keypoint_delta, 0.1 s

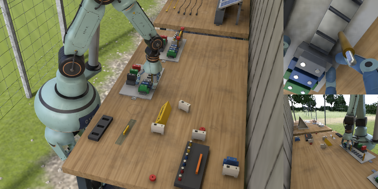R 53 909 1286, -1 100 0, 96 1 -26, 59, tips 0 -77 146, 15 9 147, -15 9 147. Base. Camera 935, 0 60 80, 100 0 0

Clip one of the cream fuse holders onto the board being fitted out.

R502496500t500500500i500500500m500500499 B500500500
